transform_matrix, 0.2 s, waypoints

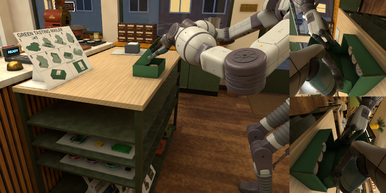R 767 -83 986, 79 0 -62, 9 99 11, 0, tips 22 37 152, 30 54 152, 6 57 152. L 764 94 985, 78 0 -63, -9 99 -12, 0, tips 21 -37 153, 28 -54 152, 6 -56 152. Base. Camera 446 1262 1240, 27 -88 -39, -96 -29 1
right matrix: -0.609 0.090 0.788 0.767 0.142 0.990 -0.003 -0.083 -0.780 0.110 -0.616 0.986; gripper: 0.000; thumb: 0.022 0.037 0.152; index: 0.030 0.054 0.152; middle: 0.006 0.057 0.152
left matrix: -0.619 -0.088 0.780 0.764 -0.146 0.989 -0.004 0.094 -0.772 -0.116 -0.626 0.985; gripper: 0.000; thumb: 0.021 -0.037 0.153; index: 0.028 -0.054 0.152; middle: 0.006 -0.056 0.152
base: 0.000 0.000 0.000

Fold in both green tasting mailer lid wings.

right matrix: -0.455 0.069 0.888 0.759 0.138 0.990 -0.006 -0.083 -0.880 0.120 -0.460 0.967; thumb: 0.024 0.062 0.144; index: 0.028 0.041 0.145; middle: 0.007 0.052 0.149
left matrix: -0.479 -0.058 0.876 0.757 -0.144 0.989 -0.013 0.091 -0.866 -0.132 -0.482 0.965; thumb: 0.025 -0.064 0.144; index: 0.029 -0.043 0.146; middle: 0.006 -0.053 0.150
